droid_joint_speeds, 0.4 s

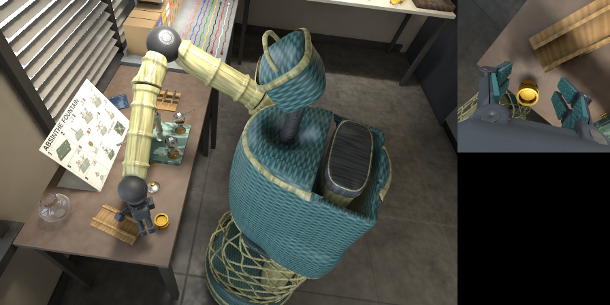R joints 118 -7 67 113 108 57 62, 434 273 861, 0 0 -100, 73 -69 0, 85. Torso joints 571. Base. Camera 34 593 1869, 19 -59 -78, -92 -39 7

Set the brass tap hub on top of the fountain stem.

[-0.01, 0.01, -0.14, 0.25, -0.21, -0.18, 0.24, 0.24, 0.000, 0.000, 0.000, 0.000]
